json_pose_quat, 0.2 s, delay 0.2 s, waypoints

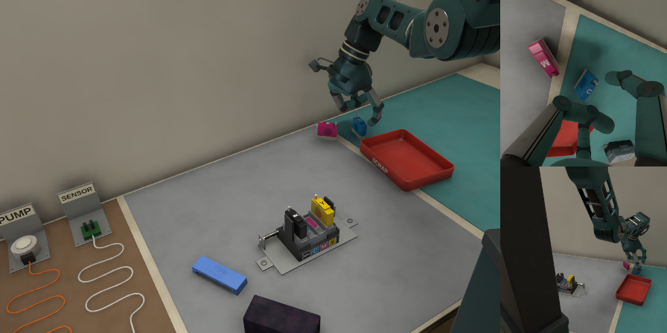R 502 100 57, 17 -20 -96, 27 -93 24, 60, tips 0 30 106, 37 21 153, -37 21 153. Base. Camera -337 320 541, 81 3 -59, -1 -100 -7
{"arm": {"position": [0.502, 0.100, 0.057], "rotation": [0.113, 0.980, 0.146, 0.072], "gripper": 0.060, "thumb": [0.000, 0.030, 0.106], "index": [0.037, 0.021, 0.153], "middle": [-0.037, 0.021, 0.153]}, "base": [0.000, 0.000, 0.000]}

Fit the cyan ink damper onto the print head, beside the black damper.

{"arm": {"position": [0.502, 0.102, 0.035], "rotation": [0.112, 0.983, 0.112, 0.092], "gripper": 0.061, "thumb": [0.000, 0.030, 0.105], "index": [0.037, 0.022, 0.154]}, "base": [0.000, 0.000, 0.001]}
